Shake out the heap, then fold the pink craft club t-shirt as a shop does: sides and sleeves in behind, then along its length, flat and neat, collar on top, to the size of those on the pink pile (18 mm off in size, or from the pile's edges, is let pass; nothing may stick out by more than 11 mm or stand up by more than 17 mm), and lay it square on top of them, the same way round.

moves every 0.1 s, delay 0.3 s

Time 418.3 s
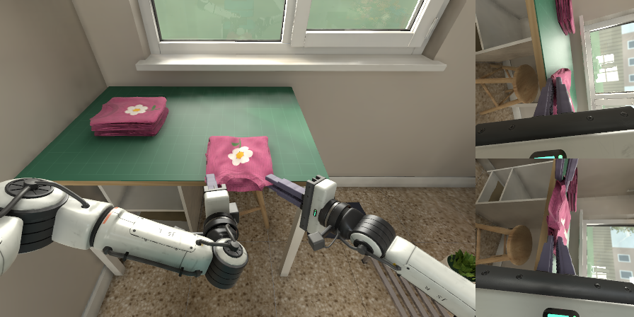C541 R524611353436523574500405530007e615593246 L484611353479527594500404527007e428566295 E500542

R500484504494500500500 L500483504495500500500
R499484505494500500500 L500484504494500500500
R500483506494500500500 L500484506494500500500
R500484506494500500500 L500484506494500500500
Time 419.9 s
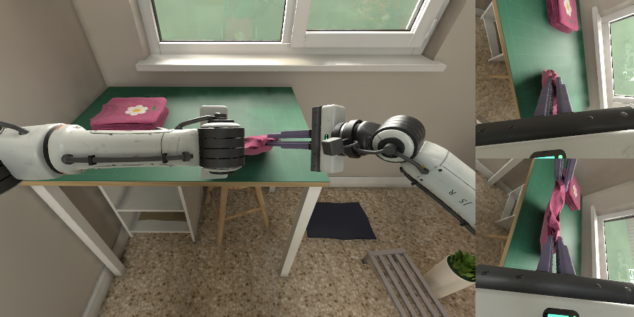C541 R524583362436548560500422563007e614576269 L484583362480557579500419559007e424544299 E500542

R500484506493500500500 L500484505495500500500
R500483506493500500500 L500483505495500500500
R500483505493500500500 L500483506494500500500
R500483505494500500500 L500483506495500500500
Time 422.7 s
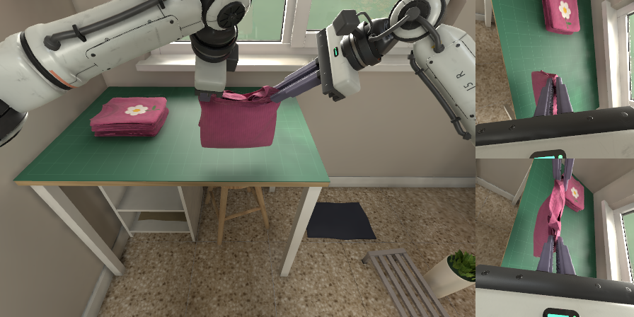C541 R524559370436565541500446584007e602556289 L484559370479577560500438579007e432528300 E500542

hold
hold
hold
R500496500 L500496500e499493499
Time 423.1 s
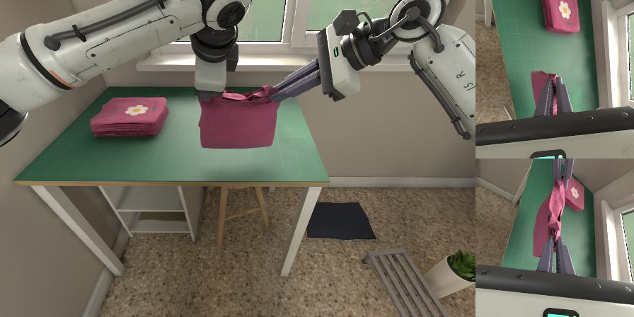C541 R524559370436565541500446584007e602556289 L484559370479577560500438579007e432528300 E500542

R500489500e499491500 L500489500e499487499
R500483499e499484500 L500483500e499483500
R500483499e500482500 L500483499e500483500
R500488500499500500500e500487500 L501488499e500487500
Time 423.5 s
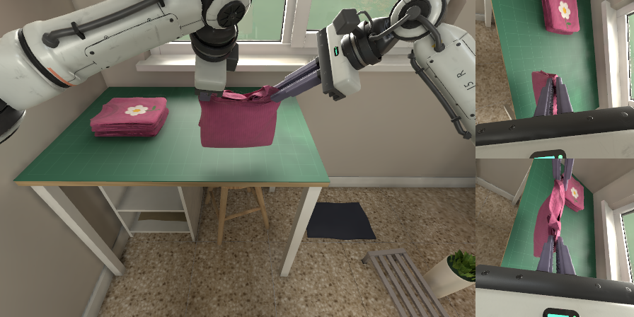C542 R524558370436565541500446584007e602555289 L484558370479577560500438579007e432527300 E500542

L500495500
hold
hold
hold
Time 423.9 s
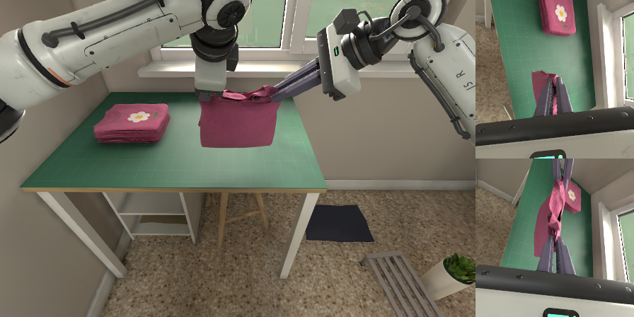C541 R524559370436565541500447585007e602556289 L484559370479577560500438579007e432527300 E500542

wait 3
R501500499500501500500 L501500500500501500500
R501500498 L501500500500502500500
R502500496499502500500 L501500500499502500500
R502500495498503501500 L502500500499503500500
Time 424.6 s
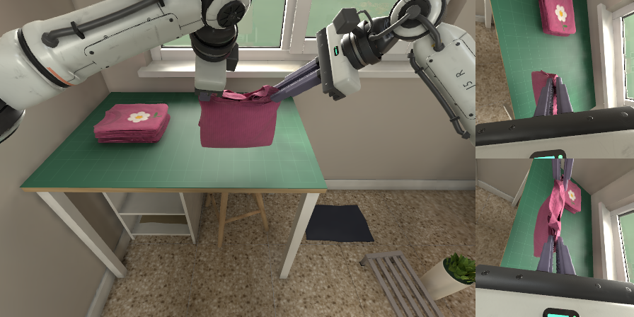C541 R524559370436565541500447585007e602556289 L484559370479577560500438579007e432527300 E500542

R503500494498504501500 L504499500499504500500
R503499494498505501500 L504499500499505501500
R503499492497506501500 L504500500498506501500
R503500491497506501500 L504500500498507500500
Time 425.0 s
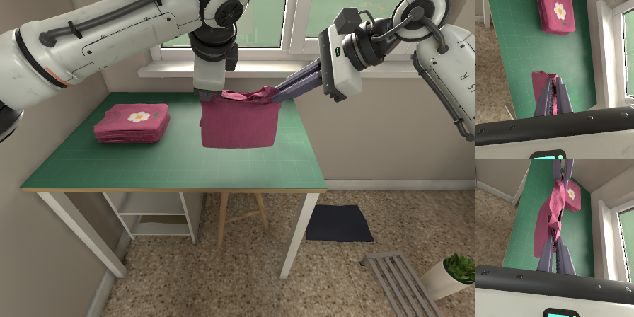C541 R525559368437565542503448585007e603556288 L485559370481578560503439579007e431527300 E500542

R504500490497507501500 L505500500498508500500
R505500488496508501500 L506500500498508501500
R505500487495509501500 L507500500498509501500
R505500487495510502500 L509499499498510501500
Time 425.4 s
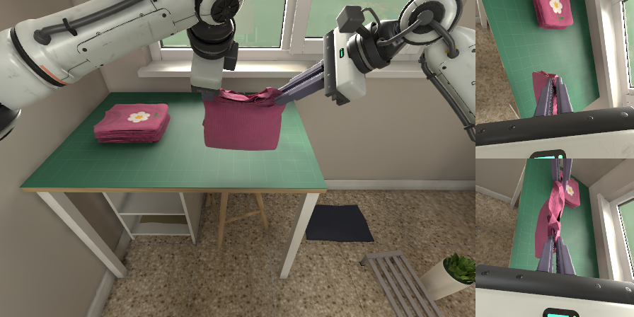C541 R526559364440566546512451587007e607557286 L487559370487579560511441580007e430527300 E500542

R504500486495510502500 L509499499497511501500
R504499485496510502500 L509499500497511501500
R504499484496510502500 L509500500498511501500
R503500485497511502500 L510500499499511501500
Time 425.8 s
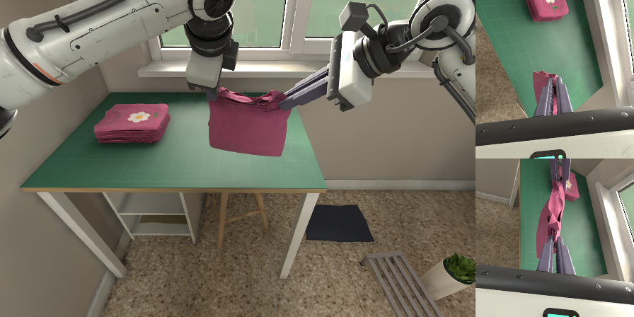C541 R528559359445568549526458587007e610557283 L490559370494581559524444579007e430527300 E500542

R503500485497511502500 L511500499499512501500
R503500485497511502500 L511500499499512501500
R504500486498511502500 L511499499498511501500
R503500485498511503500 L511499498498511501500
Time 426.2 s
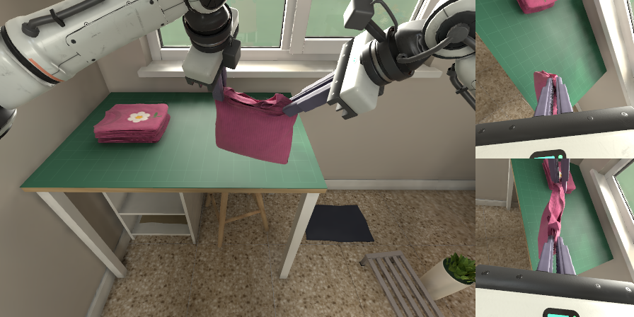C541 R530559352452569554541463583007e613557281 L495559369503582557538447576007e429528300 E500542

R503500485497511503500 L512499498499511501500
R502499486497511502500 L512500498499511501500
R501500486498511502500 L512500499499512502500
R501500486498511503500 L512500498499512502500
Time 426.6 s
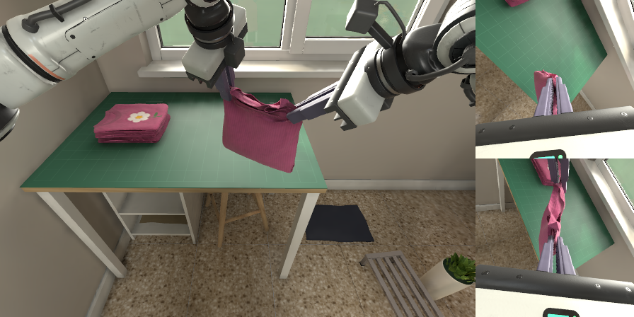C541 R531559346458569559556468576007e615556280 L499558369511584553551449570007e430528300 E500542

R501500487498512503500 L513500498500511501500
R501499487499512503500 L513500497500511501500
R501499487499511502500 L512500497499512501500
R501500487499511502500 L513499497499512501500
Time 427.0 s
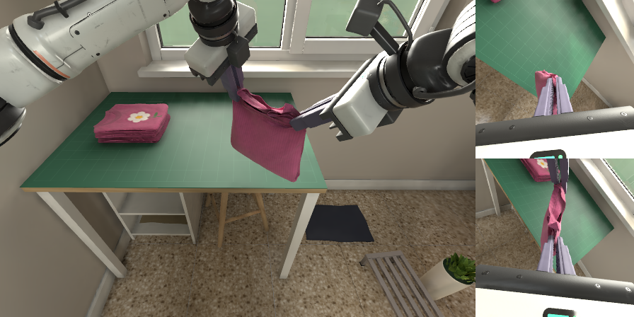C541 R532558340466569564569472567007e613556281 L505558368518585550564452560007e432528300 E500542

R500500487499511503500e495493506 L514500497499511502500
R501500488499512503500e497486506 L514500496500511502500
R501499489499512503500e498481506 L514499496500511501500
R500499488499511503500e496482506 L514499496500511501500
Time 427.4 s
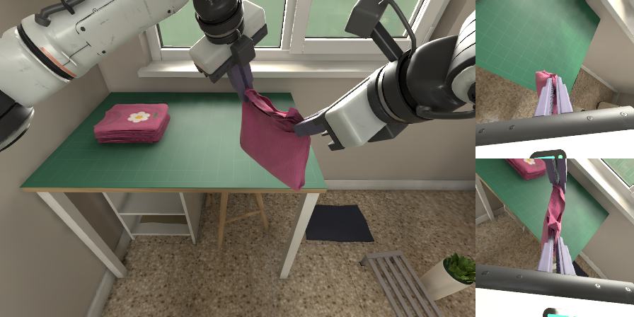C541 R533559334475569568580476554007e611554283 L510558367525586545574453549007e435528300 E500542

R500500488499511502500e493482508 L514500495500512502500
R500500489500511502500e492481508 L515500495500512502500
R499500490500512503500e492479508 L514500495500511501500
R499500490500512503500e490479509 L514499494500511501500
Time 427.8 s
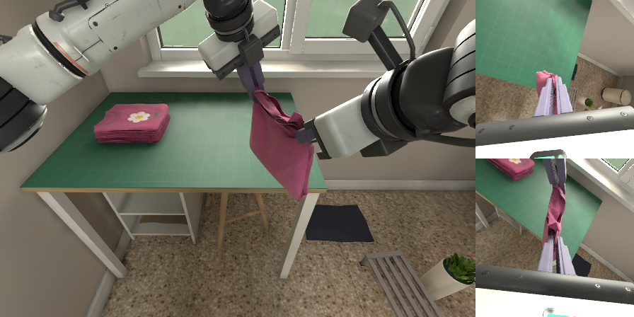C541 R533558329484569571590480540007e609546286 L517558365530587540582456536007e439528301 E500542

R499500490500511503500e488480508 L515499494500512501500e510496500
R500499490500511503500e487481507 L515499494500511501500
R499499490500511503500e487480507 L515499493501511501500
R499500491500512502500e485479508 L514500493501511502500
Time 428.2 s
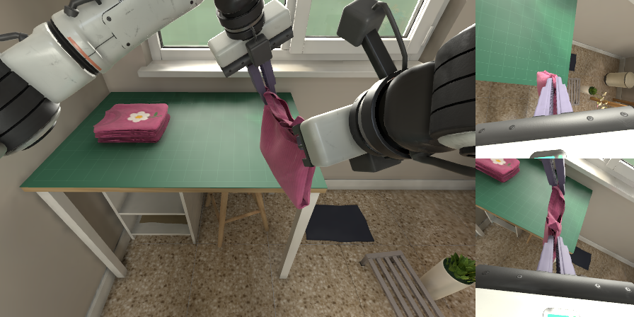C541 R533558324494568573596483523007e605537289 L523558363534588534588458521007e443527301 E500542

R499500492500512502500e485473505 L514499493500511502500
R499500492500511502500e487473503 L514500493500511501500
R499500493501510502500e488473501 L513500494501510501500
R499500494501509502500e490476500 L512500494501509501500
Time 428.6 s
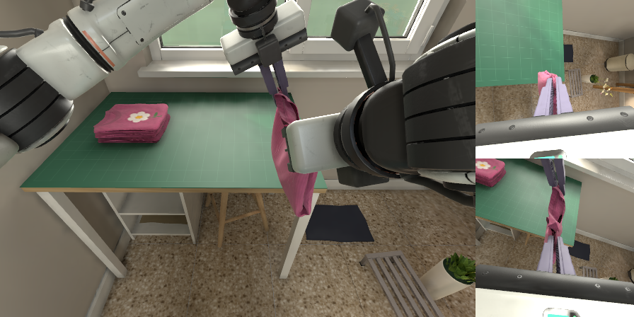C541 R532558320504567574599487506007e599528292 L529558360537588528591460506007e448527300 E500542

R499500494500508502500e490480499 L511499493500508501500
R500499495500507502500e490484499 L509500494500507500500
R500499496501506501500e492487500 L508500495501507500500
R500500497501506501500e491489500 L507500496501506501500
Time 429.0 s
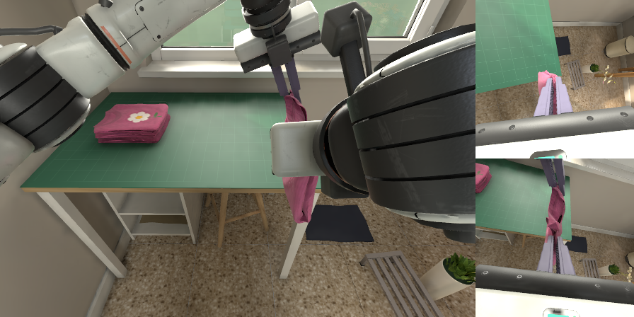C541 R532558317512567573599490492007e594517292 L535558357539589523592461492007e453526300 E500542

R499500497500505501500e492489499 L506500497500504501500
R499500498500504501500e494489498 L505500497500504500500
R499500498500503501500e496491498 L504500498500503500500
Re498492497 L502500498500502500500
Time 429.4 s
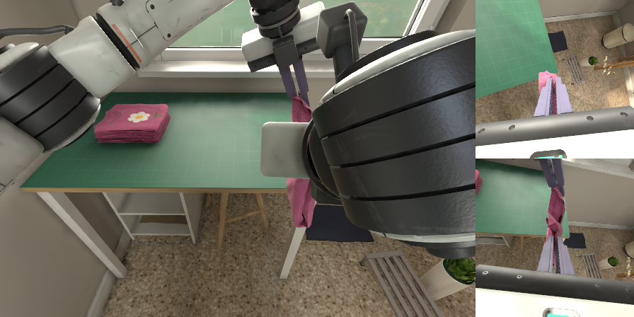C541 R532558316518566573598492483007e590512292 L538558355541589520591462484007e456526299 E500542

R500500499500501500500 L501499499
hold
hold
hold
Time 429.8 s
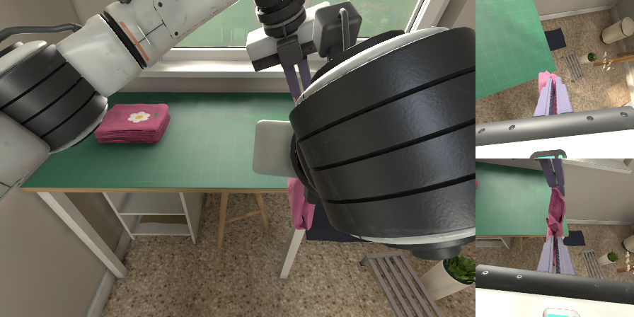C541 R531558315520567572598493479007e589509291 L540558354541589518590462480007e456525299 E500542

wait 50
B500500501
B501500503
B501500505
B501500506
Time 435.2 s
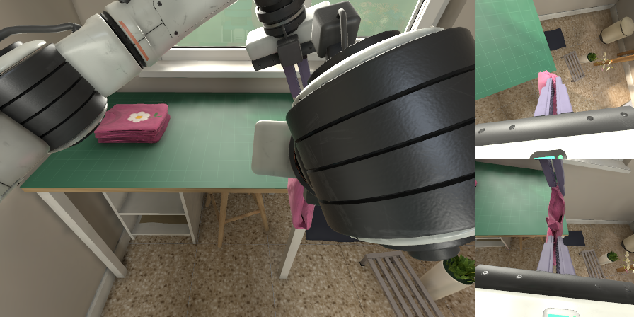C541 R531558315520567572598493479007e589509291 L540558354541589518590462481007e456525299 E500542

B500500506
B500500508
B501500509
B501500510
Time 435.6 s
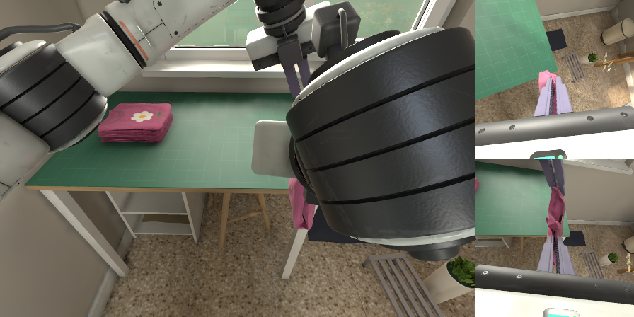C541 R531558315520567572597493479007e589509291 L540558354541589518590462481007e456525299 E500542

B501500511
B501500513
B501500514
B502500515
